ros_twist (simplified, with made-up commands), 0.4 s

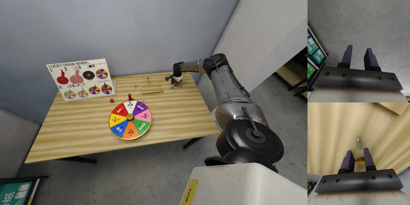R 412 -706 51, 2 9 -100, 96 -28 0, 28. L 360 330 187, 0 0 -100, -86 -51 0, 34. Base. Head -56 57. Camera 199 -58 737, 31 -46 -83, -83 -56 0

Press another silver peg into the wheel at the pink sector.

right_twist: {linear: {x: 0.005, y: -0.002, z: -0.034}, angular: {x: 0.00, y: 0.00, z: 0.04}}
right_gripper: {position: 0.028}
left_twist: {linear: {x: 0.000, y: 0.000, z: 0.000}, angular: {x: 0.00, y: 0.00, z: 0.00}}
left_gripper: {position: 0.034}
cmd_vel: {linear: {x: 0.000, y: 0.000}, angular: {z: 0.000}}
head: {pan: 0.00, tilt: 0.00}
